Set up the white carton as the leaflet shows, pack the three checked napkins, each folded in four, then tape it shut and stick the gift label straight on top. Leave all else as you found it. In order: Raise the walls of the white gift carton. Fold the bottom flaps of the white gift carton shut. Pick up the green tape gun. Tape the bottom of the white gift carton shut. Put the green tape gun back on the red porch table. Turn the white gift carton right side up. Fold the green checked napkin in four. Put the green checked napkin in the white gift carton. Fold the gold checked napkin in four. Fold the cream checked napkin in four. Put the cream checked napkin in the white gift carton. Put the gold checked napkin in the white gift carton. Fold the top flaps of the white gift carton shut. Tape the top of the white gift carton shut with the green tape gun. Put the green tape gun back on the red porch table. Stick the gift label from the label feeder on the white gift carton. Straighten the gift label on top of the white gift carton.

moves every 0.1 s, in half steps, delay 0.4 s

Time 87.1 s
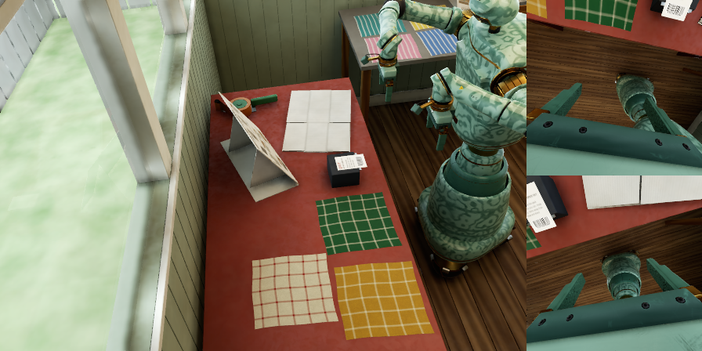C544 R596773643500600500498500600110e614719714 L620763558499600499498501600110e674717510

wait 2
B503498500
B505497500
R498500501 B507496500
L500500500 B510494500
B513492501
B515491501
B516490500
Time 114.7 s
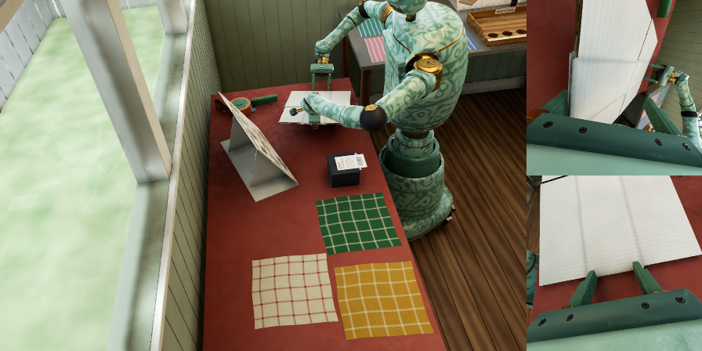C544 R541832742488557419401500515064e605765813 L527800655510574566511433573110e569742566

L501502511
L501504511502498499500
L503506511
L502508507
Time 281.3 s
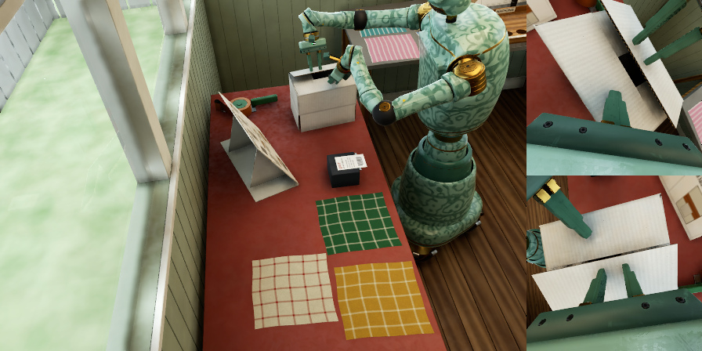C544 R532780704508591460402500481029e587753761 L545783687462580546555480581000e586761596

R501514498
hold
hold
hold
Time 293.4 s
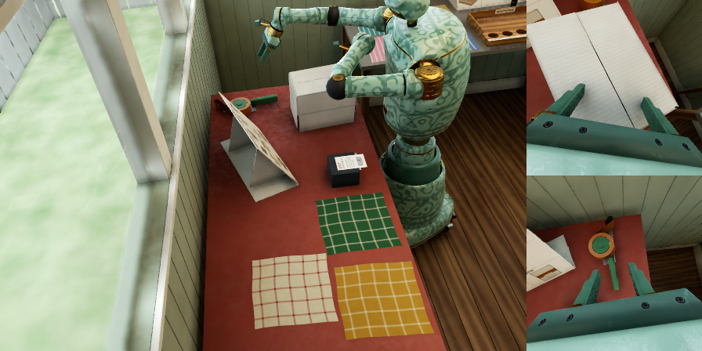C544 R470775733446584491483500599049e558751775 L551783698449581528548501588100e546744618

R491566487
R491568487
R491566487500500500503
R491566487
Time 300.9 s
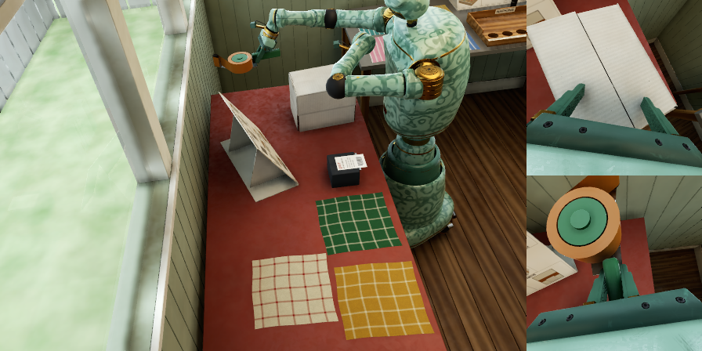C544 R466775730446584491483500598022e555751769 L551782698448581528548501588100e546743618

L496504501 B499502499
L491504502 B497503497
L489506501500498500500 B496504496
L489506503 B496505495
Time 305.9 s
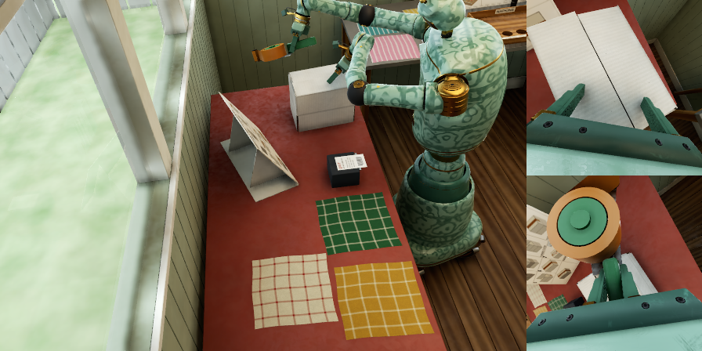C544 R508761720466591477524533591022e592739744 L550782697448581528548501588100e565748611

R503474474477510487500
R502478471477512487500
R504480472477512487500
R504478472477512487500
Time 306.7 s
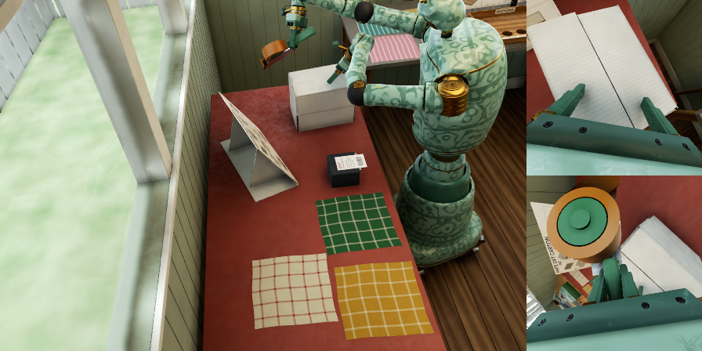C544 R509750707481584449549553569022e587730734 L550782697448581528548501588100e565748611

R502478471475512485500
R504480472477510485500
R503478474477510487500e491514493
R501478475477512487500e493520496
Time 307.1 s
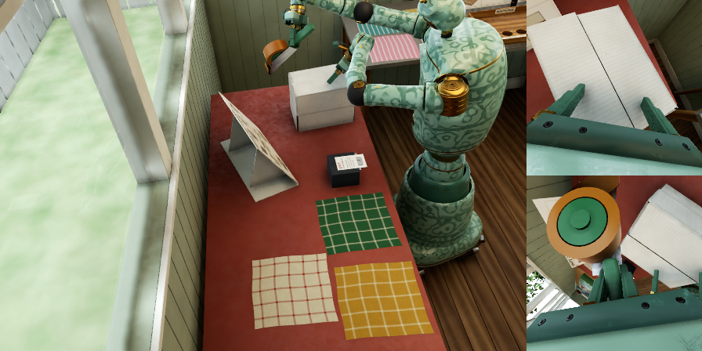C544 R510746701485576437562557554022e586729732 L550782697448581528548501588100e565748611

R501480473475512485500
R503478474475512487500
R503478476475512487500
R502478478479510488500
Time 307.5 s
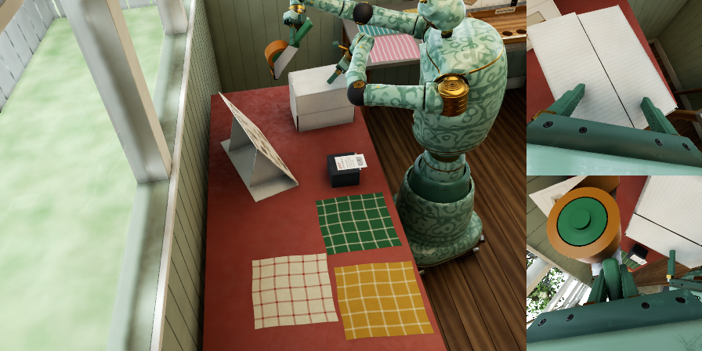C544 R511742695488565425573557538022e585730730 L550782697448581528548501588100e565748611

R500486485486506492500
hold
hold
hold
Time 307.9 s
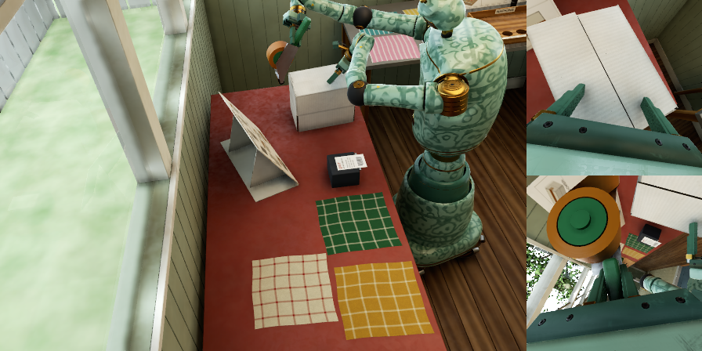C544 R511738689487551415583553520022e585735731 L550782697448581528548501588100e565748611

R504498501 L501506502
R507498504 L507506506 B502502500
R510498509 L512506510 B504505500
R513498512 L516508511 B506508500
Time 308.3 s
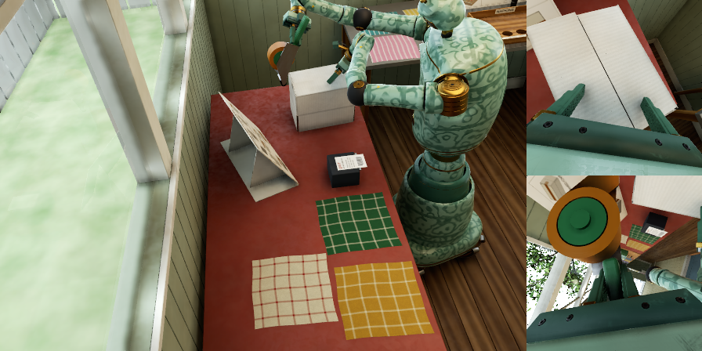C544 R511736687487547412585550514022e585737732 L550782697448581528548501588100e565748611

R519496514 L519506514 B507509500
R520496516 L520506516 B508509500
R520498518 L522506519 B509510500
R518498518 L520506516 B508510500
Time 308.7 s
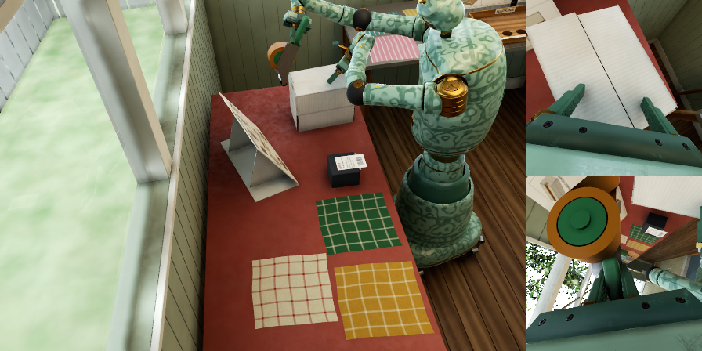C544 R511737687487547413585550514022e585738733 L550782697448581528548501588100e565748612

R517498515 L519506514 B507509500
R516496511 L516506511 B506507500
R510496509 L510506507 B505505500
R507496506 L505506504
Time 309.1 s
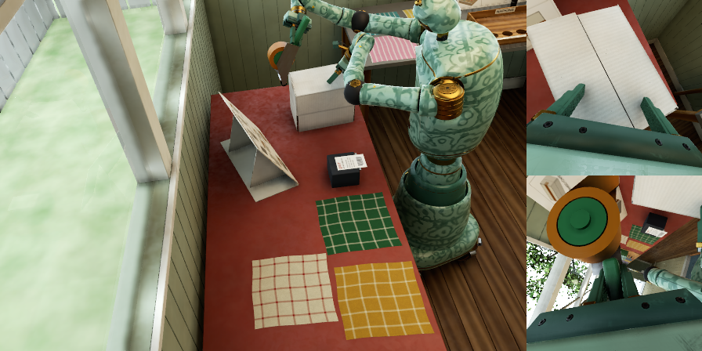C544 R511737687487547413585550514022e584741735 L550782697448581528548501588100e562747612

hold
L500506500
hold
hold
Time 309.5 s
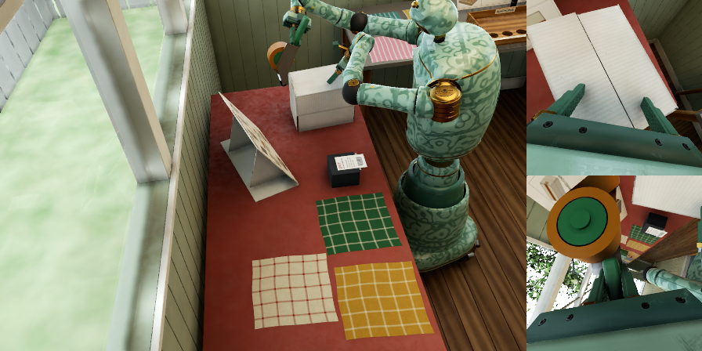C544 R511736687487547413585550514022e583743735 L550782697448581528548501588100e560747612

R500508500501500498500 L500500500500498500500
R500516500501500496500 L500502500500498500497
R498520499502500494500 L500506500501496498500
R498520499502500494500 L501508498
R498520499500500494500 L501510498501496498500
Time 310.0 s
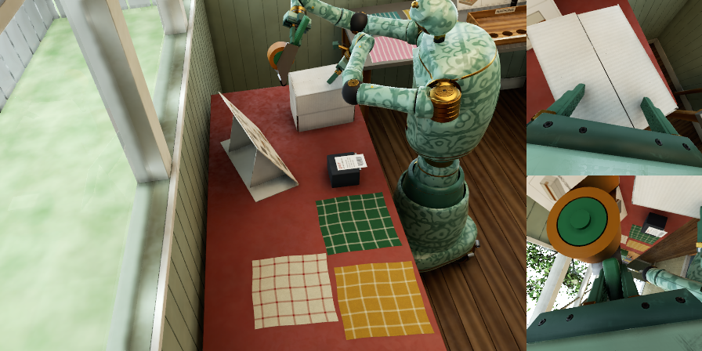C544 R511736687487547413585550514022e583743736 L550782697448581528548501588100e560747612

R496520501500500494500
R492520500502500494500 L502508501
R490520497502500492500 L502508501501498498500
R490520499502500492500
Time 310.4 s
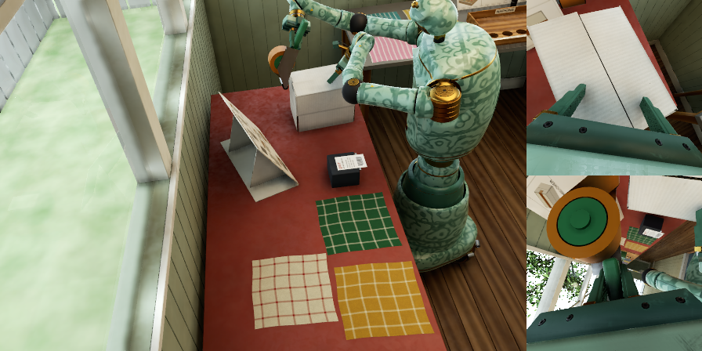C544 R511741687490549413588545515022e582744735 L549782697447581527546500589097e561746613

R490522499502500492500
R488520499502502492500
R488518497502500494500e486496469
R494510498501500496500
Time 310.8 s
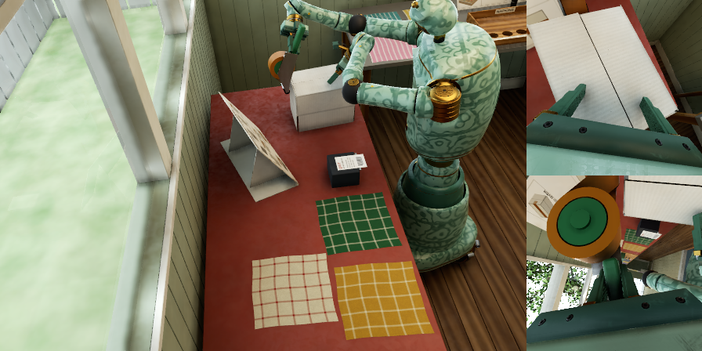C544 R509746687493550414591539515022e581744732 L549782697447581527545500589097e561746613

hold
R501498502499500502500
hold
hold
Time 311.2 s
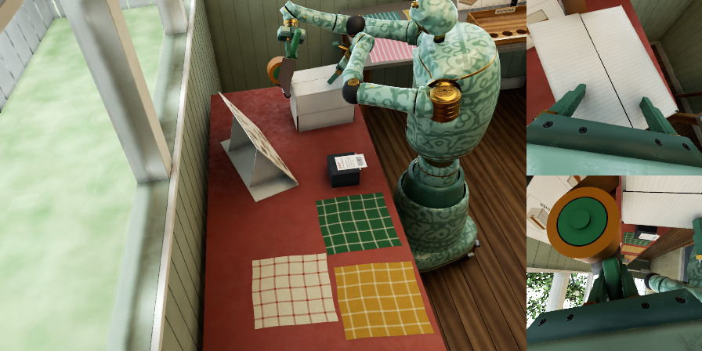C544 R506751687496552414593533516022e578742726 L549782697447581526545500589097e561746613

L502510499
L502512499
L502512501501498498500
hold
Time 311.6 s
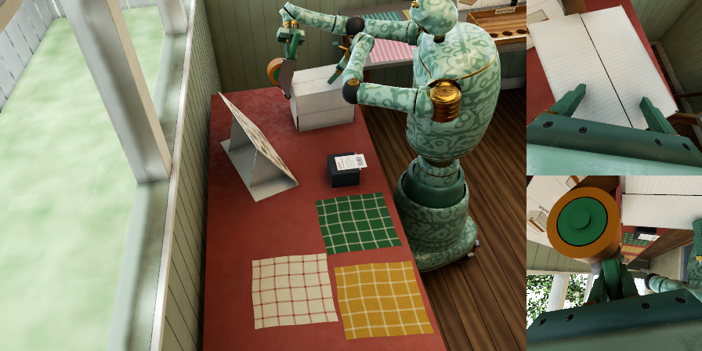C544 R506752687497552414593532516022e577742726 L549782697447581526545500589097e561746613

hold
hold
R500496500
hold
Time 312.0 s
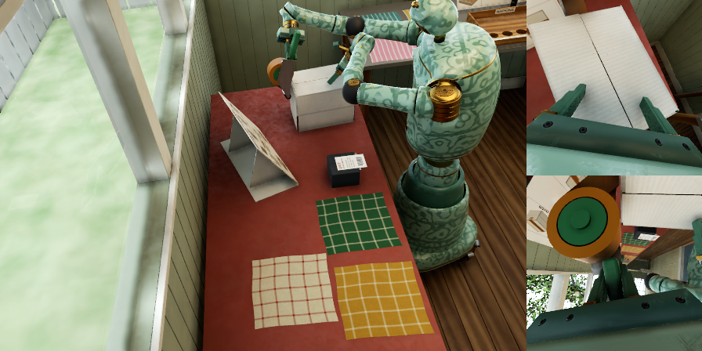C544 R506752687497552414593532516022e577742726 L549783697446580527545500589097e561746613

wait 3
R504498501
R508498502
R510498503
R510498503498500499500e503516505
R508498502
R500498500500500500500 L500500500500500500500
hold
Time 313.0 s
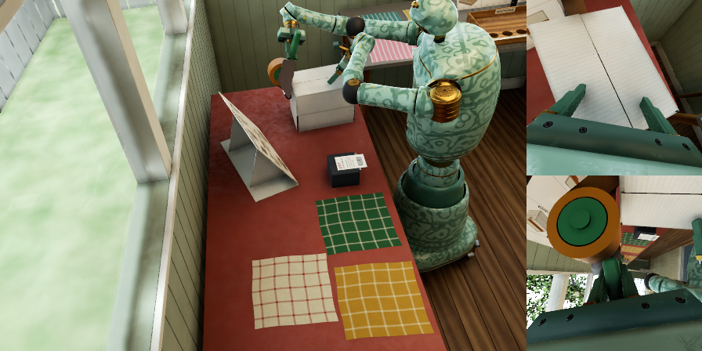C544 R507752687497552415593532516022e578743727 L549783697446580527545501589097e561746613

hold
hold
hold
hold
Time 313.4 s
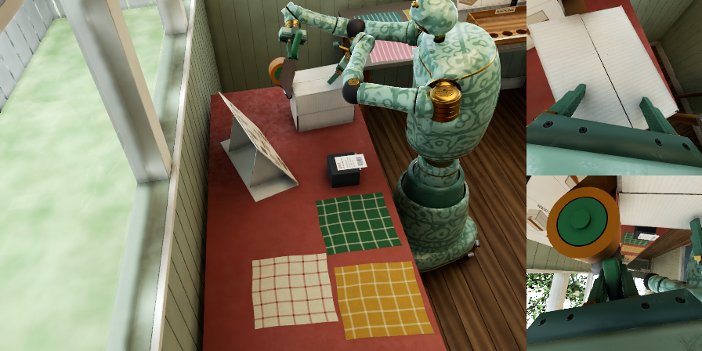C544 R508752687496551414593532515022e578746728 L549782697446580526545501589097e561746613

hold
L500508500
L500510500
L500512500
R504498501498498499500
R506498502e504498509
R508498502e505500512
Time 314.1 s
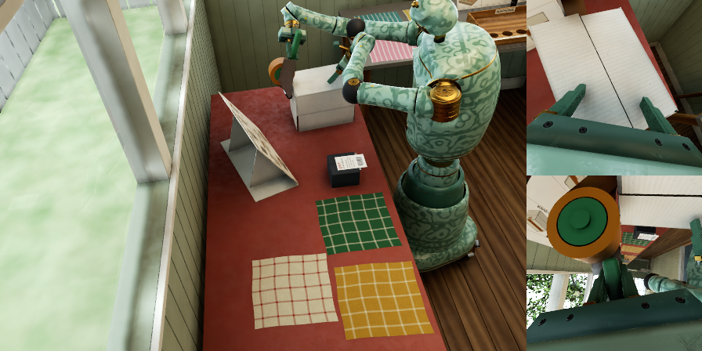C544 R508752687496552414593532515022e578745727 L549782697446580527545501589097e561746613

R508498502501500498500
L501508498
hold
hold
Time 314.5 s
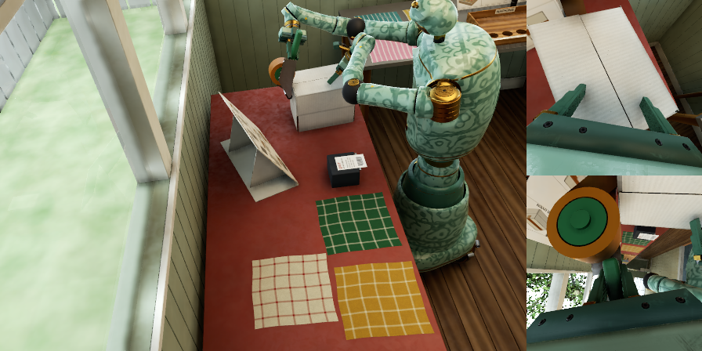C544 R508752687496551414593533516022e579745728 L549782697446580527545501589097e561746613

R504498501502500494500
R502498501502500492500
R500496500502498492500
R500496500502498492500
R501496498502500492500
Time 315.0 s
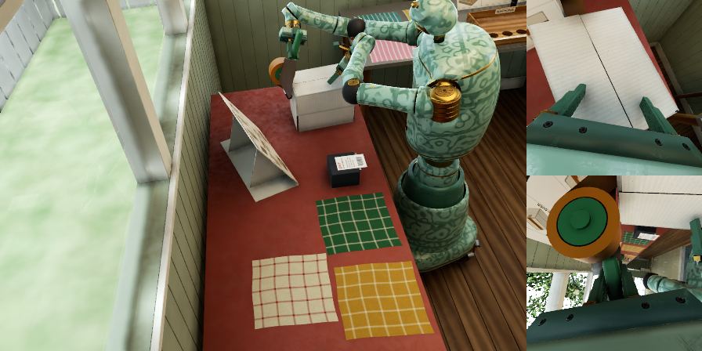C544 R508752687496551414593534515022e579746729 L549782697446580527545501589097e561746613

R501498498502500492500
R500498500501498490500
R501498498
R502498499
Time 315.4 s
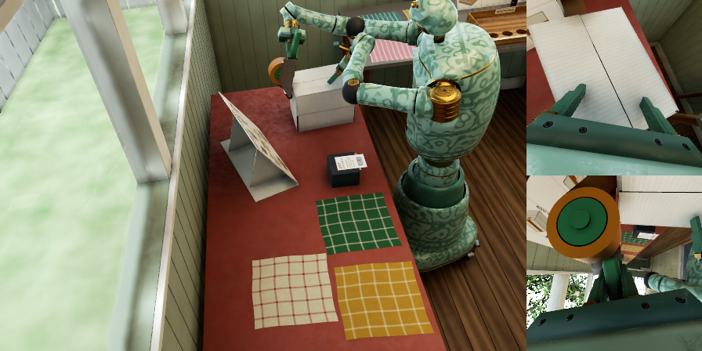C544 R507752687497551414594531515022e578744727 L549783697446580527545501589097e561746613

R504498499502500494500
hold
hold
R502498501
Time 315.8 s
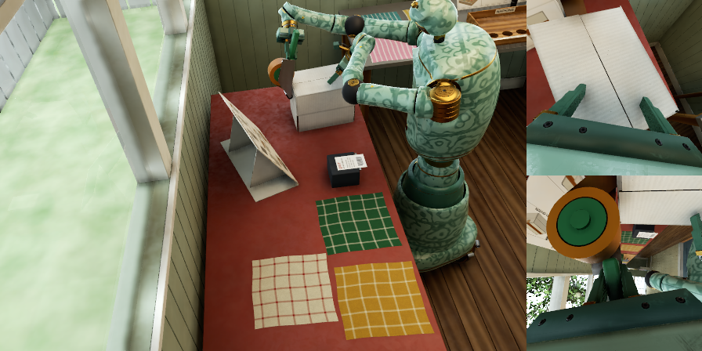C544 R506752687499552414595528516022e577740724 L549783697446580527545501589097e561746613

R500498500502498492500
R498496499502500492500
R502498499502500492500e491454458
Re493464467
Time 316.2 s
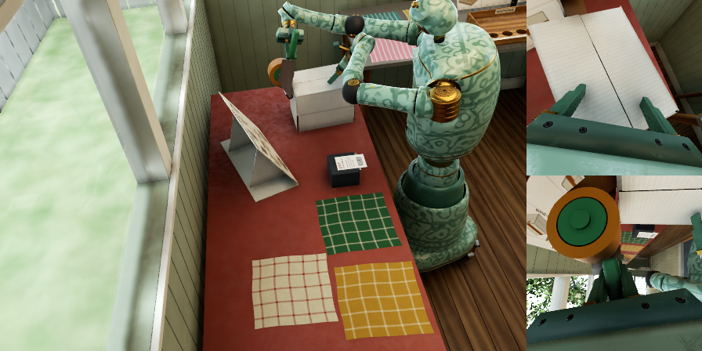C544 R506752687499552414595527515022e576740723 L549783697446580527545501589097e561746613

hold
hold
hold
hold
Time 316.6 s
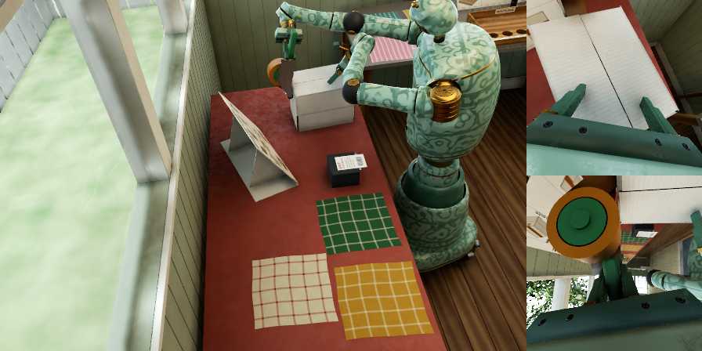C544 R505752687501552415596524516022e574732716 L549783697446580527545501589097e561746613

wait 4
R506494500
R508490500e503510511
R511486499501498498500e504522522
R510488501e507524521
R511488499499500498500e501516517
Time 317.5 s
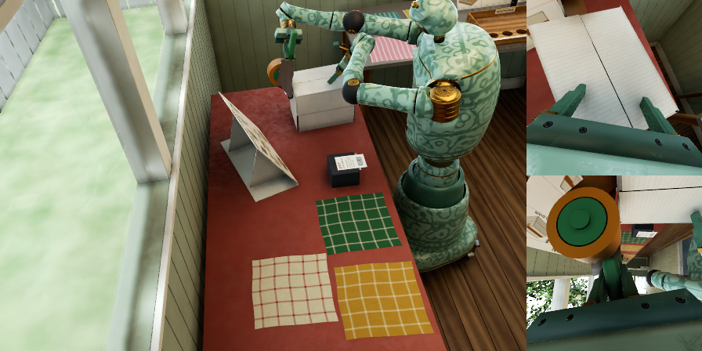C544 R505752687501552415596524516022e574730715 L549783697446580527545501589097e561746613

R510488501499500498500e505512512
R512484501e502504507
R510488501501498498500e505502505
R508488500501498498500e503498505 L500508500
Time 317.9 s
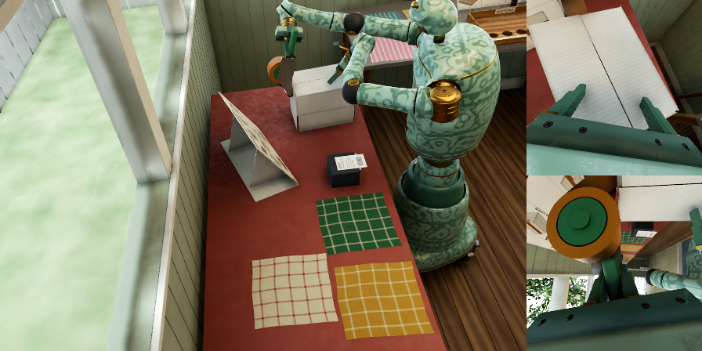C544 R506750687501553415595525516022e575734719 L549783697446580527545501589097e561747613

R508486500e503496503
R508490500e502498501
R506496500499500496500e501498498
Re501496496
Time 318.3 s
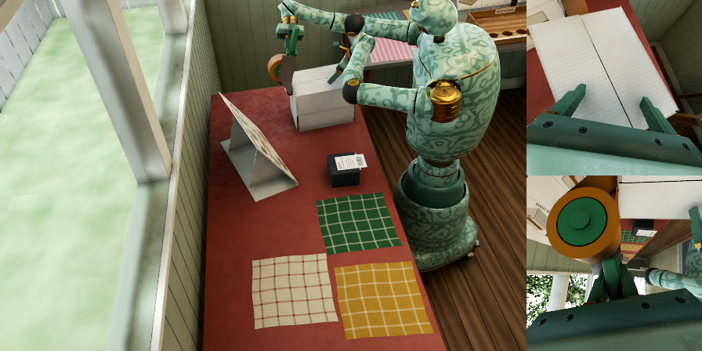C544 R507747687500552415595527517022e576737721 L550783697446580527545501589097e561746613

hold
R506498500
R510494501501500498500
R514490502499500502500
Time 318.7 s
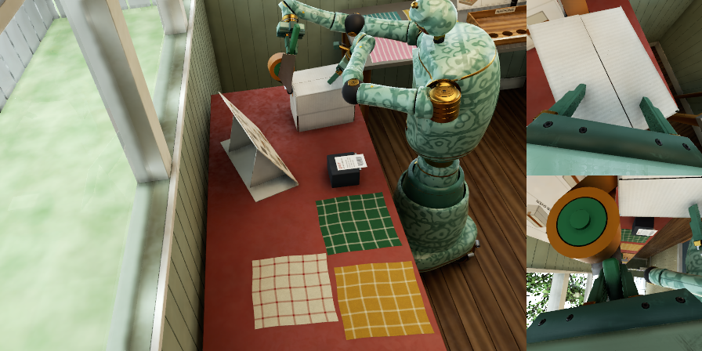C544 R507746687499552415595528516022e576738723 L550783697446580527545501589097e561746613

R516488502499500502500
R516488502498500501500
R516488502498500501500
R516488501499498502500
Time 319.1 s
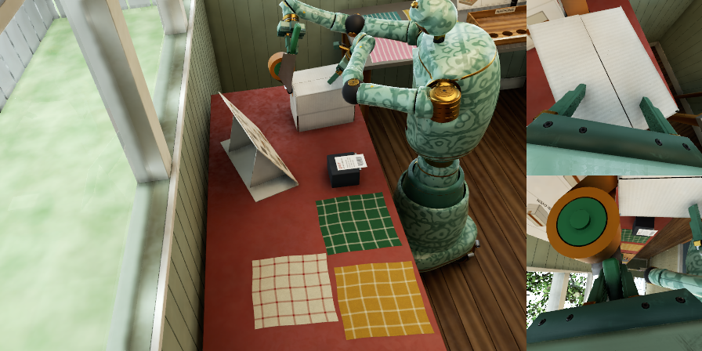C544 R508745687498552415594530516022e576739724 L550783697446580527545501589097e561746613

R518490501499498504500
R518492501499500504500
R520492504499500504500
R520492504499498504500
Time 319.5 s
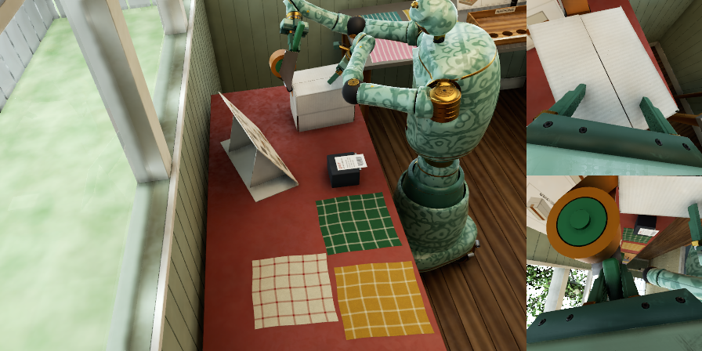C544 R510743687495551414592535515022e579744728 L550783697446580527545501589097e561746613

R518494503497498503500
R518494501499500502500
R518494503499500502500
R518494503499500504500
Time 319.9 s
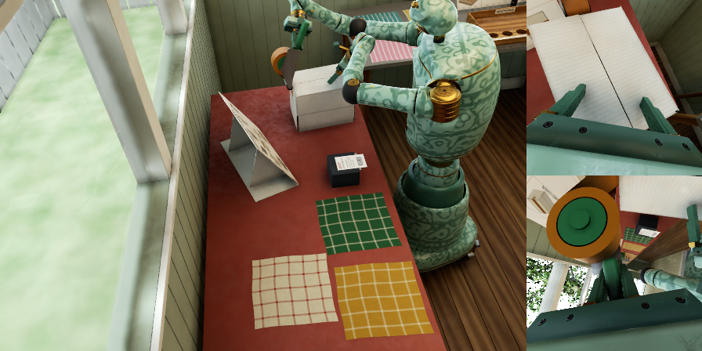C544 R513741688491550414590542515022e581748732 L550783697446580527545501589097e561746613

R520496504499498504500
R520498504499498504500
R520498504499500504500
R520498504499500504500
